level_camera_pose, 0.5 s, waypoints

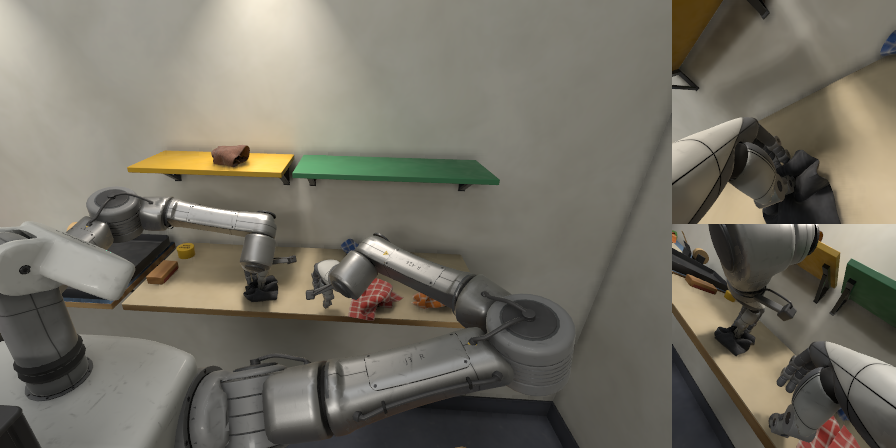R -26 553 743, -9 95 29, -30 -31 90, 38, tips 14 24 134, 25 78 136, 6 78 135, -11 79 131. L -218 596 854, -7 98 17, 37 18 -91, 8, tips 17 -40 133, 25 -63 135, 6 -65 135, -11 -61 131. Base. Camera 622, 1 42 91, 100 -2 0
R493638436491595529470469590038t500500500i500500500m500500500r500500500 L445649464493598517537518409008t500500500i500500500m500500500r500500500 B500500500

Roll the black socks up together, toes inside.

R493638436491595529471470591037t500501500i500500499m500499500 L445648464494599515537516409000t502476490i497518493m500509497r500503500
